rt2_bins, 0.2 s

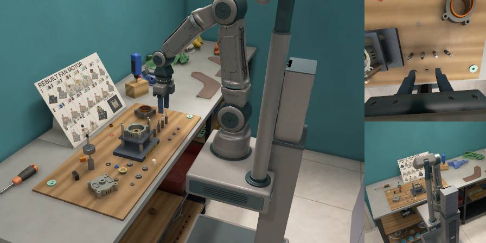R 378 -65 130, 0 1 -100, -2 -100 -1, 44. Base. Camera -165 1176 827, 30 -82 -49, -93 -36 2

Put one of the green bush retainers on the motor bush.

0 118 97 113 128 128 128 153 128 128 128
